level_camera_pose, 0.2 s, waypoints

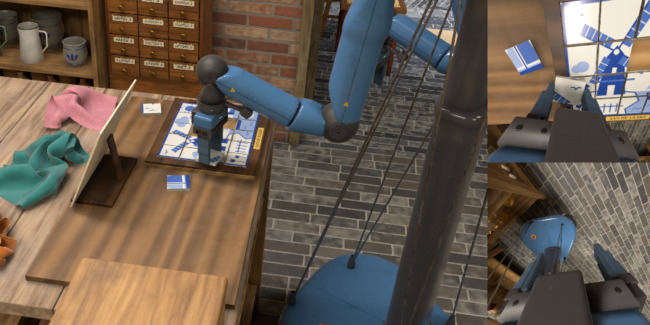R 430 922 1807, 0 100 0, 57 0 82, 94. L -37 917 1402, 0 100 -1, 41 1 91, 54. Base. Camera 983, 3 56 83, 100 -5 0
R607730702500600500557500582094 L491729601500600499541501591054 B500500500

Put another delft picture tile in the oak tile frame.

L487729617500600500529500596044
